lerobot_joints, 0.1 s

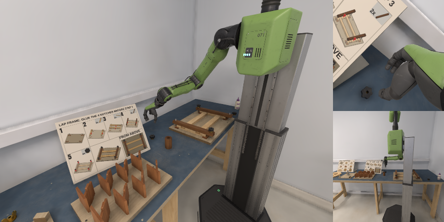R joints -12 41 103 -82 81, 380 -470 143, 1 -5 -100, 35 -94 5, 49, tips 15 15 124, 23 79 125, 6 79 125, -10 41 65. Torso joints 899. Base. Camera 824 327 567, -54 -75 -37, -80 59 -3
{"j1.pos": -11.9, "j2.pos": 40.6, "j3.pos": 103.3, "j4.pos": -81.7, "j5.pos": 81.5, "grip.pos": 51, "thumb_x.pos": 14.7, "thumb_y.pos": 15.1, "thumb_z.pos": 124.5, "index_x.pos": 23.4, "index_y.pos": 78.8, "index_z.pos": 125.4, "middle_x.pos": 6.2, "middle_y.pos": 78.8, "middle_z.pos": 125.1, "ring_x.pos": -9.9, "ring_y.pos": 40.6, "ring_z.pos": 65.5, "t1.pos": 898.9, "forward.pos": 0.0, "left.pos": 0.0, "turn_left.pos": 0.0}

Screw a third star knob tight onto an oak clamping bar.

{"j1.pos": -12.3, "j2.pos": 40.9, "j3.pos": 103.4, "j4.pos": -81.4, "j5.pos": 81.8, "grip.pos": 51, "thumb_x.pos": 14.8, "thumb_y.pos": 15.0, "thumb_z.pos": 124.5, "index_x.pos": 23.3, "index_y.pos": 79.0, "index_z.pos": 125.5, "middle_x.pos": 6.1, "middle_y.pos": 78.6, "middle_z.pos": 125.1, "ring_x.pos": -9.9, "ring_y.pos": 40.6, "ring_z.pos": 65.6, "t1.pos": 898.9, "forward.pos": 0.0, "left.pos": 0.0, "turn_left.pos": 0.9}
